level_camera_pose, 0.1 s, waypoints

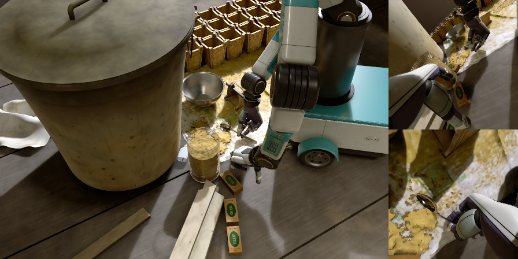R 129 1174 1084, -47 66 -58, 53 74 42, 0, tips 15 41 121, 24 53 121, 6 55 122, -8 29 64, -17 31 56. L 127 1087 840, 0 100 0, 61 0 -80, 93, tips 15 10 122, 24 -103 119, 7 -105 122, -9 -31 78, -18 -32 70. Camera 1204, -3 72 69, 100 4 0
R532794521453566442553574542000t500500500i500500500m500500500r500500500l500500500 L532772460500600500561500420093t500500500i500500500m500500500r500500500l500500500

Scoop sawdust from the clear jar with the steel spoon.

R531793514472566431538574555000t502511496i499495498m500495498r500500499l501500501 L532772460499600499561500421093i500499500r500500499
